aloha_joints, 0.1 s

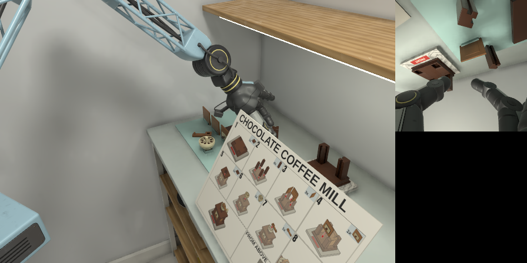R joints -6 43 -37 103 7 11 -47, 770 -378 940, 33 -50 -80, 90 43 9, 37, tips 0 -31 176, 30 125 157, 0 29 178, -30 125 157. Torso joints 472. Base. Camera -17 -640 1438, 71 47 -52, 51 -85 -8
[-0.109, 0.748, -0.652, 1.801, 0.126, 0.185, -0.821, 0.24, 0.000, -0.031, 0.176, 0.030, 0.125, 0.157, 0.000, 0.029, 0.178, -0.030, 0.125, 0.157, 0.472, 0.000, 0.000, 0.000]

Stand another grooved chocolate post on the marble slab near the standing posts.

[-0.267, 0.792, -0.767, 1.838, 0.045, 0.205, -0.556, 0.24, 0.000, -0.031, 0.176, 0.030, 0.125, 0.157, 0.000, 0.029, 0.179, -0.030, 0.125, 0.157, 0.472, 0.000, 0.000, 0.000]
